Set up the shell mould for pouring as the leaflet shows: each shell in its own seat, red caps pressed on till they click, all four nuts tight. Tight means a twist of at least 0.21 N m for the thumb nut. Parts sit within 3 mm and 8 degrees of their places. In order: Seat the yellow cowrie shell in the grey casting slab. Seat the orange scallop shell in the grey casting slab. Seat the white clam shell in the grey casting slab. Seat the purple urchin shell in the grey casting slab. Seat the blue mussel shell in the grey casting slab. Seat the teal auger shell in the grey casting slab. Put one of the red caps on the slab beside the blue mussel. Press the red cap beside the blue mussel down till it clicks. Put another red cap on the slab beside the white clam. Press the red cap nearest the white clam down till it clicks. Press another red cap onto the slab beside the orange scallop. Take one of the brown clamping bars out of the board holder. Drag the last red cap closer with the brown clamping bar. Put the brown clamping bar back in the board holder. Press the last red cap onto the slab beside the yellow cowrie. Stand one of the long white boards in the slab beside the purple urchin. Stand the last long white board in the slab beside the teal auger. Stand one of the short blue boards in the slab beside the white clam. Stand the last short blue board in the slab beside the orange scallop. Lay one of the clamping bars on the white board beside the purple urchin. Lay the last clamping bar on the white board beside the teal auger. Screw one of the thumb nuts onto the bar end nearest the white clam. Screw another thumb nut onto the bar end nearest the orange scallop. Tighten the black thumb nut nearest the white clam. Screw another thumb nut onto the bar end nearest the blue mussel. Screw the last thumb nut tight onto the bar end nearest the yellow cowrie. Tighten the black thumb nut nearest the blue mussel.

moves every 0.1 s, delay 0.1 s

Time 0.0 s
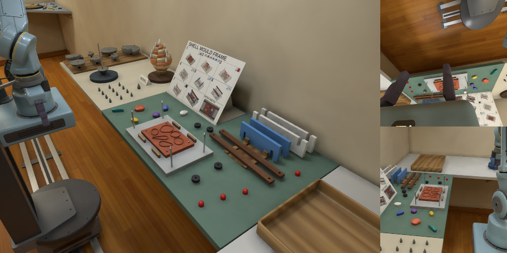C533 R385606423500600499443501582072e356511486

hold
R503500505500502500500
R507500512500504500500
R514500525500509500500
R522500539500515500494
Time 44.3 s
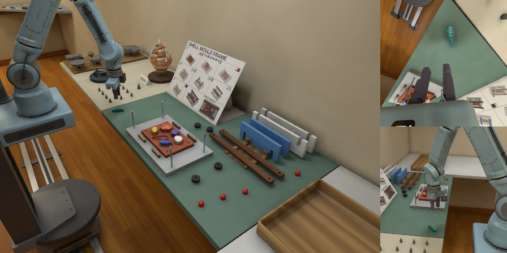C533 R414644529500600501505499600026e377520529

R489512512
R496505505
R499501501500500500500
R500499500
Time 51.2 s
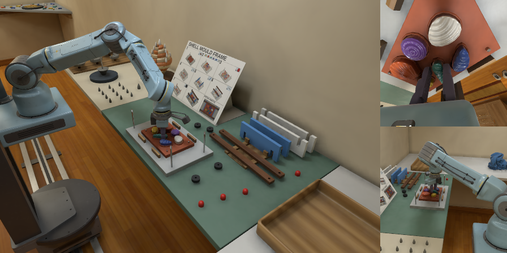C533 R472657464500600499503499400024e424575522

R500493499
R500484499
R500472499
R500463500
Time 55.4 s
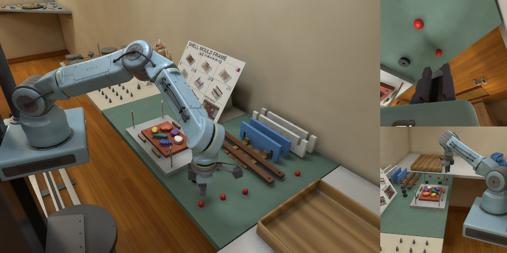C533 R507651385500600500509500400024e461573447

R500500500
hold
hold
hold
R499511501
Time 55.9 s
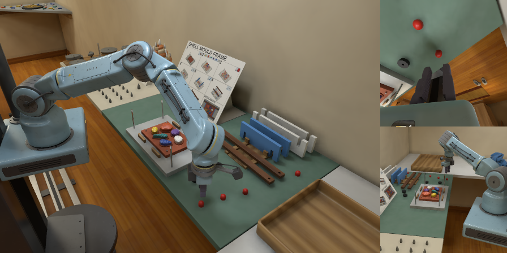C533 R508651385500600500509500400024e461573446

R498522503500499500500
R499528503
R500528501
R500523499
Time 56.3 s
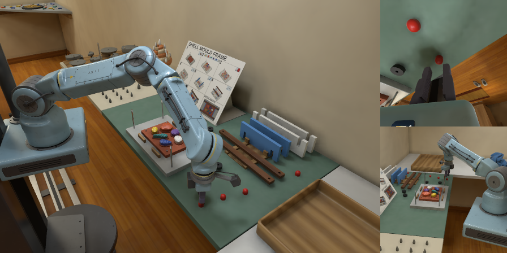C533 R507661386500600500510500400024e462577447

R500515500
R500506500
R500502500
hold
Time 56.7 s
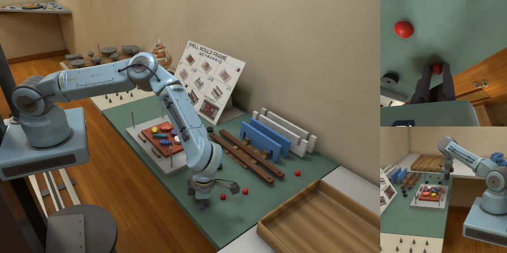C533 R507666386500600500509500400024e463582446

R500500500500500500476
hold
hold
hold
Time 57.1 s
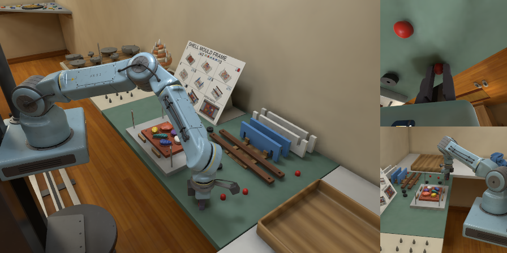C533 R507666386500600500509500400017e463582446

hold
hold
R500492501
R499483502
R495470510500499500500
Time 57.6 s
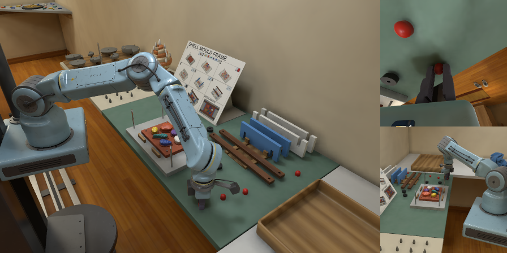C533 R507665386500600500509500400017e463581446

R489461520500497500500
R482455534500495500500
R477455545500494500500e479454544
R474458551500493501500
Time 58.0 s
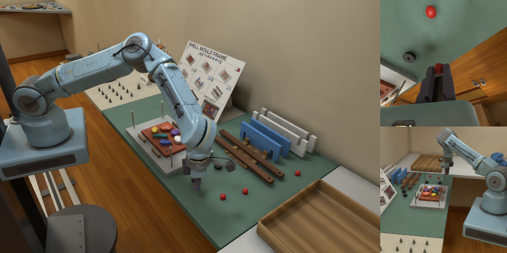C533 R503649394501600500514500401017e459566455

R472465553500493501500
R472478553500493501500
R472490553500492501500
R472499553500492501500
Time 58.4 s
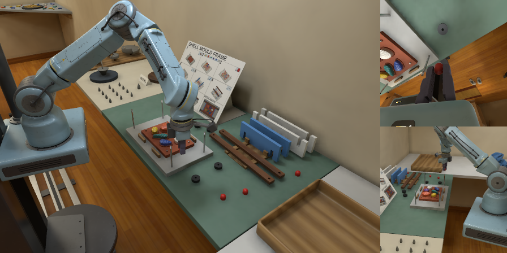C533 R491634417501600499524499403017e446548475

R473504550500493500500
R478514541500495500500
R485524529500496501500
R492531516
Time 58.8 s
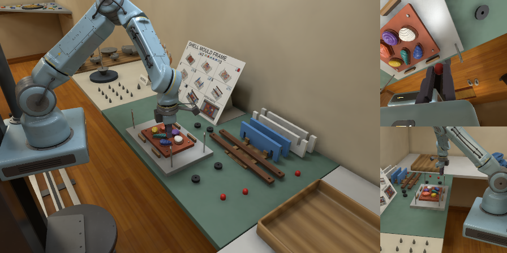C533 R480636438501600499534499406017e435541490

R497533507
R500527501
R500517500
R499507500
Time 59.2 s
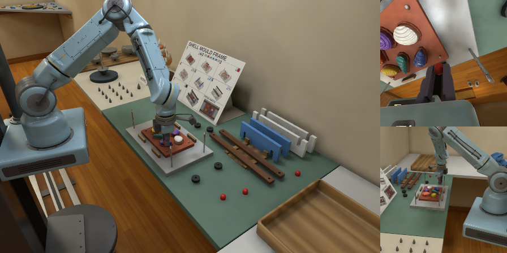C533 R478650442500600499535499407017e439547492

hold
R500500500
hold
R501501500
R501506500
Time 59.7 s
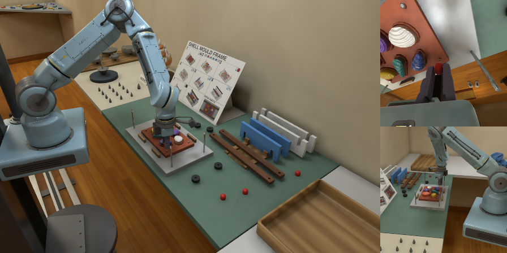C533 R478652442500600499535499407017e440548492

R502510500
R502511499500500499500
R501509500
R500507500
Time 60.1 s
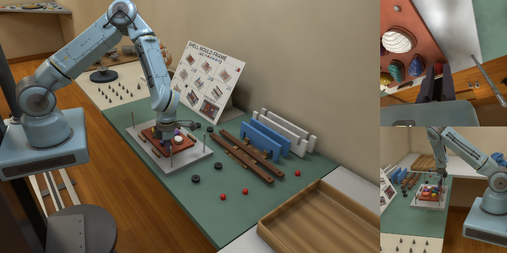C533 R478656442501600499535499406017e442551492

R500505500
R500506500
hold
hold
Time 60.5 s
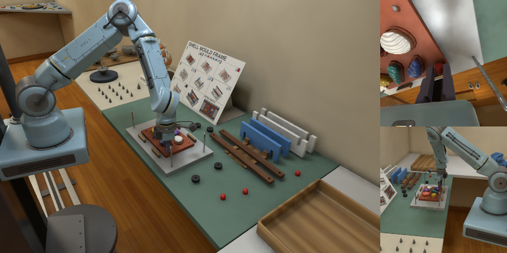C533 R478656442501600500535499406017e442551491

R499502500
R499499500
R499496500
R500493500
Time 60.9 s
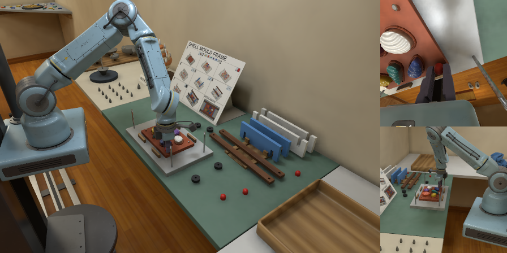C533 R478656442501600499535499407017e442551492

R500495500
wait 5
R500500501
hold
hold
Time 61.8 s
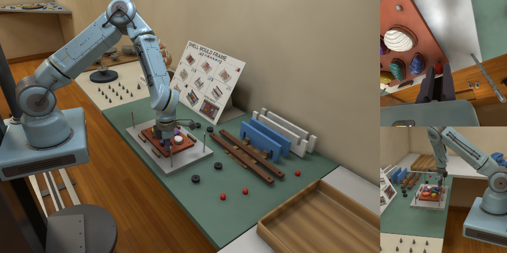C533 R478654442501600499535499406017e441550492

hold
R501503500
R501507500500500501500
R501509500
R500508500
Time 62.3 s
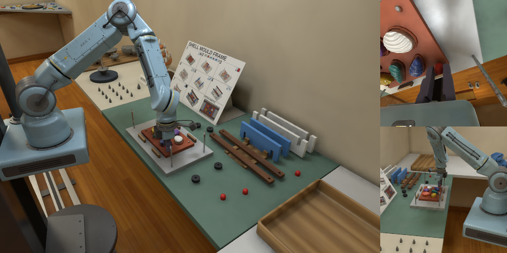C533 R478656442500600499535499406017e442551492

hold
hold
R500503500
R500499500
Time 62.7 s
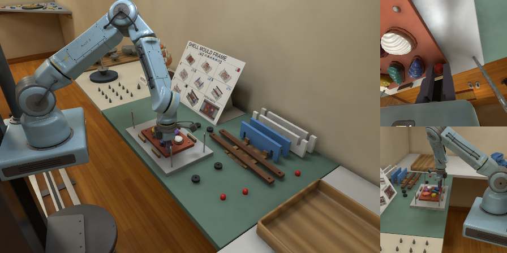C533 R478656442500600500535500406017e443551492

R500496500
R500493499
hold
R500499500
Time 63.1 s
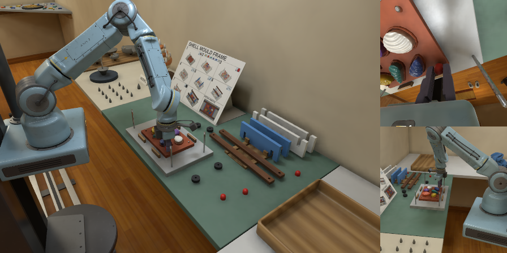C533 R478655442500600499535499406017e442551492

hold
hold
R499503500500501500500
R498507500
R498508500
